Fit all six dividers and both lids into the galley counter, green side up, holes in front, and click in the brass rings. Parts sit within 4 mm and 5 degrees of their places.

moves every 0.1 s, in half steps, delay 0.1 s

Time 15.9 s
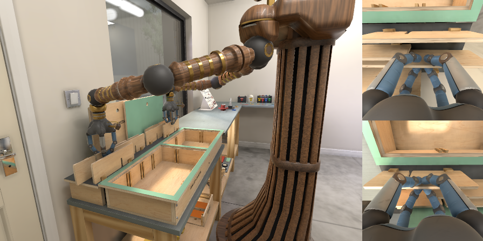C513 R478590641500600500408500461008t500486675i511497675m498514675r487503675e577514674 L399590488500600500538500408012t500516678i515502676m498485677r485498677e483501425

Rt496527480 Lt500475483i468497476m503534474r534503474
Rt496527480 Lt500475483i471495478m504535474r535505473
Rt496527480 Lt500474482i470494477m504536472r536505472
Rt496527480 L502496500500502500500m505536472
Rt496527479 Li470493477r536506472
Rt496527479 Lt500475482i471493478m505535472r535507472
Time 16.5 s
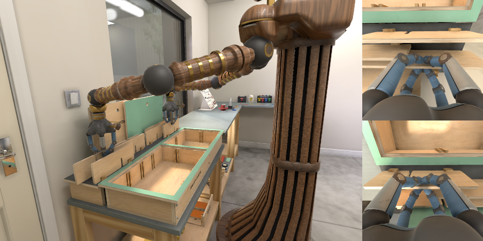C513 R478590641500600500408500461008t500486675i511497675m498514675r487503675e577514674 L399590487500600500538500408008t500514676i511504674m497486676r487497676e483501425

Rt496527479m516462466
Rt496527479 Lt499476483i472492479m506534473r535508473
Rt496527479 L504494500
Rt496527479 Lt499475482i472491479m506535473r535509472
Rt496527479
Rt496527479m517462466
Rt496527479 Lt499475482i472490479m507535473r535510472
Rt496527479 L502492502
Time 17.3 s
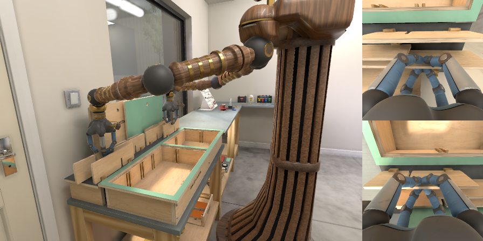C513 R478590641500600500408500461008t500486675i511497675m498514675r487503675e577514674 L399590488500600500538500408008t500514676i511503674m497486676r487497676e483501425

Rt496527479 L502470502
Rt496527479 L504444500t499475482i472488479r535512472
Rt496527479 L504420500t499475482
Rt496527479 L504404500t499475482e490450500
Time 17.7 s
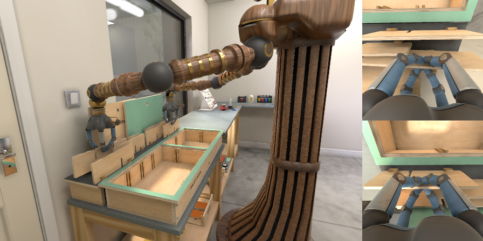C513 R478590641500600500408500461008t500486675i511497675m498514675r487503675e577514674 L399580487499600500538500408008t500514676i511503675m497486676r487497676e483496423

Rt495527479m518462466 L504390502t498475482i472488479m508535472r535513472e490444502
Rt495527479 L508382500t498475482i472487479m508535473e492444500
Rt495527480 L538404496t498475483r534514473e508456474
Rt495527479 L570438489502498498500t498475482i473486479e520478454
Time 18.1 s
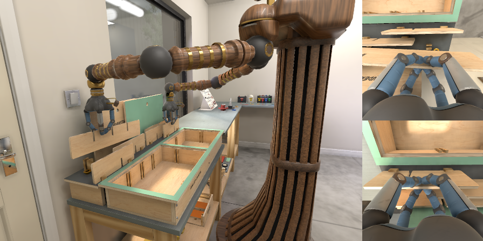C513 R478590641500600500408500461008t500486675i511497675m498514675r487503675e577514674 L403558487499600500538500408008t500514676i511503675m497486676r487497676e483484418

Rt495527479 L594486485t498476483i473486480r534515473e534506438
Rt495527479 L604526485504500498500t498476483i473485480m509534473e538526438
Rt495527479 L608552485504500496500t498476483r534516473e542538440
Rt495527479m519462465 L606554487t498476483i473484480e542542448
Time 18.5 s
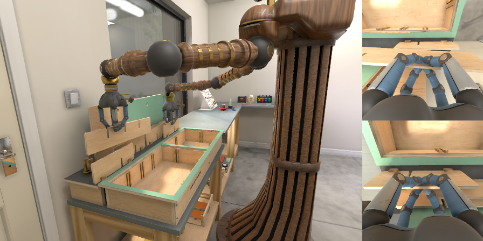C513 R478590641500600500408500461008t500486675i511497675m498514675r487503675e577514674 L424561484499600501539501408008t500514676i512503675m497486676r487497676e493487403

Rt495527479 L608554487504500496500t498476483r534517473e544542450
Rt495527479 L608552487t498476483e546540452
Rt495527479 L608550487504498496500t498476483i474483481e548540454
Rt495527479 L604550487t498476483m510534474r534518473e548538458
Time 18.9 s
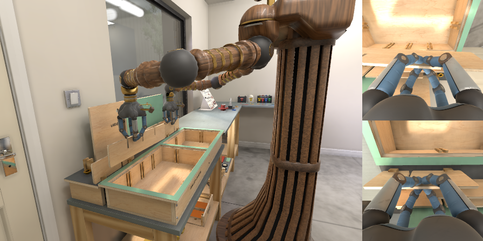C513 R478590641500600500408500461008t500486675i511497675m498514675r487503675e577514674 L447573482500600503539503408008t500514676i512503675m497486676r487497676e504495392

Rt495527479 L586546489t498476483e540534468
Rt495527479 L564538492502500498500t498476483i474482481r533519473e530530480
Rt495527479 L536524498t498476483e516520490
Rt495527479m520461465 Lt497476483i475481481r533520473
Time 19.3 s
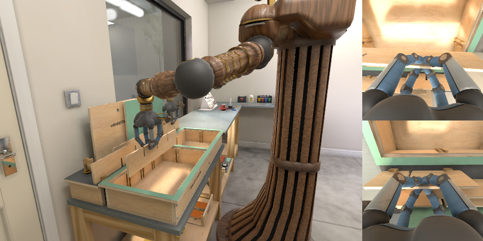C513 R478590641500600500408500461008t500486675i511497675m498514675r487503675e577514674 L461582480501600504540504408008t500514676i512503675m498486676r487497676e512501386

Rt495527479 Lt497476483m511533474
Rt495527479r537477468 L502496500502500498500t497476483i475480481
Rt495527479 Lt497476483
Rt495527479 Lt497476483
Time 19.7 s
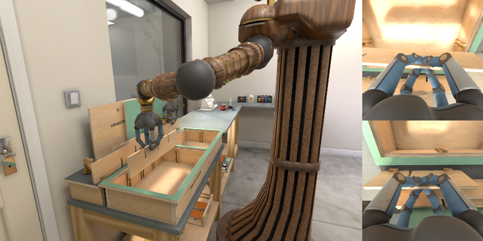C513 R478590641500600500408500461008t500486675i511497675m498514675r487503675e577514674 L461582480501600505540504408008t500514676i512503675m498486676r487497676e512501386

Rt495527479 Lt497476483
Rt495527479 Lt497476483
Rt494527479 Lt497476483m512533474
Rt494527479 Lt497476483
Rt494527479 Lt497476483
Rt494527478m521461464 L502498500t497476483r532520474
